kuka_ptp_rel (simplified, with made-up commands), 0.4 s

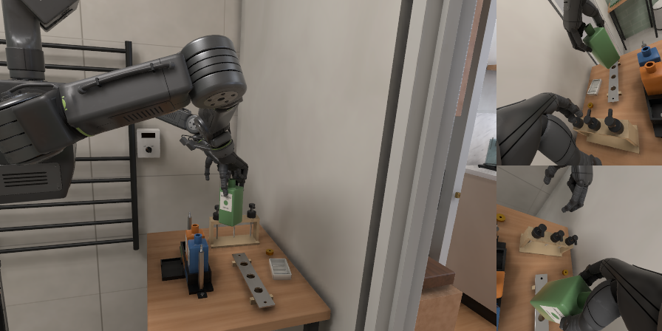R joints 113 25 -119 109 75 -59 54, 507 -52 245, -5 -30 -95, 84 50 -20, 45, tips 13 10 105, 20 68 105, 6 68 105, -8 36 47, -18 35 43. L joints 101 51 -115 97 110 -38 -23, 546 167 218, 0 0 -100, -51 86 0, 60, tips 13 -3 105, 20 -76 105, 5 -75 105, -9 -34 55, -18 -33 50. Torso joints 785. Base. Camera 156 -821 517, 45 86 -23, 89 -45 4

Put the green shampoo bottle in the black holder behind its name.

R: PTP_REL {A1 -0.10, A2 -18.83, A3 2.38, A4 -6.53, A5 9.24, A6 -12.86, A7 31.60}
R: GRIP(29.9)
L: PTP_REL {A1 0.03, A2 -0.06, A3 -0.01, A4 -0.01, A5 -0.03, A6 0.00, A7 0.07}
L: GRIP(60.5)
